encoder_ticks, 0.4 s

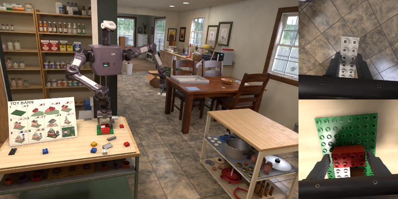R joints 69 33 -95 73 -69 -12 -35, 512 -188 53, -1 0 -100, 28 96 0, 76. L joints 29 110 -107 86 -14 22 114, 68 674 82, 0 0 -100, -58 82 0, 30. Torso joints 888. Base. Camera 1887 -663 789, -79 51 -33, 52 85 5
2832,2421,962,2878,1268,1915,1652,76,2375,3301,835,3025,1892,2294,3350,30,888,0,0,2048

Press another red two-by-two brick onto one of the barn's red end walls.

2864,2426,982,2920,1216,1919,1684,50,2376,3300,834,3023,1893,2295,3350,0,889,0,0,2048
